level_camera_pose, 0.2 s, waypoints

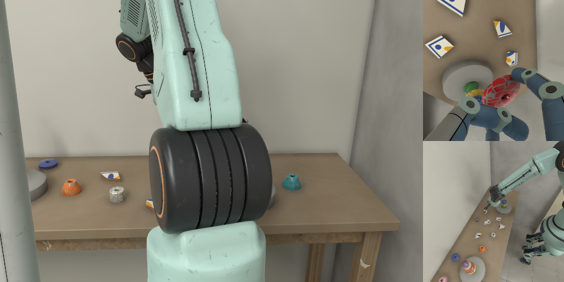R -61 318 943, 43 86 27, 68 -50 53, 53, tips 0 29 102, 33 16 152, -34 18 152. Base. Camera 514, 0 37 93, 100 -1 0
R485579486543586527568450553053t500500500i500500500m500500500 B500500500

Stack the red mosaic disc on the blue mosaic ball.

R501572479551584517578446533039i490499498m510498499
